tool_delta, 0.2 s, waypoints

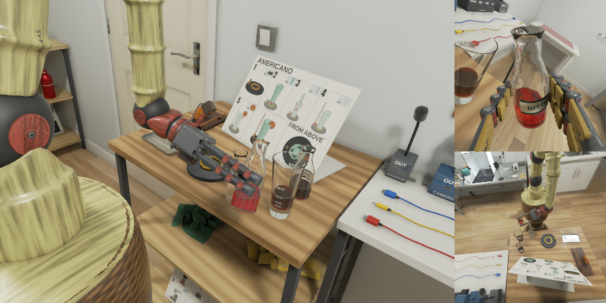R 73 382 537, 82 31 -47, -28 -51 -82, 54. Base. Camera 535, 3 50 86, 100 -6 0

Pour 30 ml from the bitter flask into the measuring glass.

R507500497500500501490 B500500500
